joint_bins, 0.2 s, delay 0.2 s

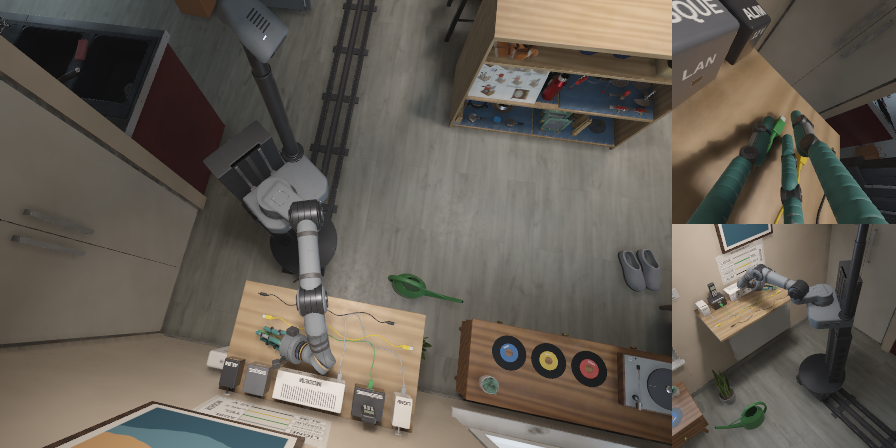R joints -11 46 75 61 157 -99 80, 386 -378 29, -73 -46 -50, -42 -27 86, 30. Torso joints 854. Base. Camera 567 -62 1368, -23 13 -96, 66 75 -6

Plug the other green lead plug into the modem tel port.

128 128 130 128 128 129 129 0 128 128 128 128
